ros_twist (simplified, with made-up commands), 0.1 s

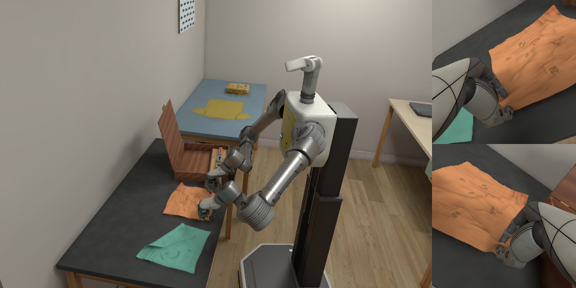R 459 -85 14, 2 12 -99, 99 -14 0, 0, tips 17 41 131, 18 61 132, 7 47 73, -11 44 64. L 490 129 14, -1 -13 -99, -99 15 0, 8, tips 16 -32 132, 18 -67 133, 7 -47 76, -11 -44 69. Base. Camera 537 1458 1118, -5 -88 -46, -100 3 4

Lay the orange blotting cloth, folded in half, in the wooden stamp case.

right_twist: {linear: {x: -0.015, y: 0.007, z: 0.004}, angular: {x: 0.00, y: 0.00, z: 0.00}}
right_gripper: {position: 0.000}
right_thumb: {thumb_x: 0.003, thumb_y: 0.012, thumb_z: -0.001}
right_index: {index_x: -0.001, index_y: -0.016, index_z: -0.001}
right_middle: {middle_x: 0.000, middle_y: 0.000, middle_z: -0.010}
right_ring: {ring_x: 0.000, ring_y: 0.005, ring_z: -0.013}
left_twist: {linear: {x: -0.011, y: 0.003, z: 0.000}, angular: {x: 0.00, y: 0.00, z: 0.00}}
left_gripper: {position: 0.000}
left_thumb: {thumb_x: 0.006, thumb_y: -0.028, thumb_z: -0.004}
left_index: {index_x: 0.002, index_y: 0.028, index_z: -0.005}
left_middle: {middle_x: 0.000, middle_y: 0.000, middle_z: -0.013}
left_ring: {ring_x: 0.000, ring_y: 0.000, ring_z: -0.012}
cmd_vel: {linear: {x: 0.000, y: 0.000}, angular: {z: 0.00}}
